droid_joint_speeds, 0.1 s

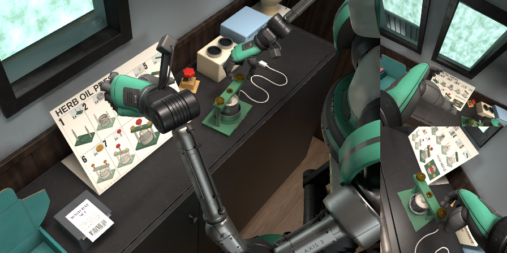R joints 22 104 -71 116 25 -9 63, 317 -435 143, 0 0 -100, 99 15 0, 41, tips 15 19 124, 24 75 125, 7 75 125, -10 41 66, -22 39 59. L joints 47 29 -16 114 62 -82 70, 495 65 544, 1 -84 -55, -100 -5 6, 96, tips 15 12 123, 21 -106 124, 4 -106 125, -13 -107 122, -28 -104 102. Torso joints 439. Base. Camera 275 698 1150, 12 -65 -75, -98 -19 0

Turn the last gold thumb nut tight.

[-0.93, 0.13, 0.77, -0.16, 0.17, 0.51, -0.38, 0.57, 0.000, 0.000, 0.000, 0.000, 0.000, 0.000, 0.000, 0.000, 0.000, 0.000, 0.000, 0.000, 0.000, 0.000, 0.000, 0.00, 0.00, 0.00, 0.01, 0.00, 0.00, 0.00, 0.00, 0.000, 0.000, 0.000, 0.000, 0.000, 0.000, 0.000, 0.000, 0.000, 0.000, 0.000, 0.000, 0.000, 0.000, 0.000, 0.000, 0.000, 0.000, 0.00]
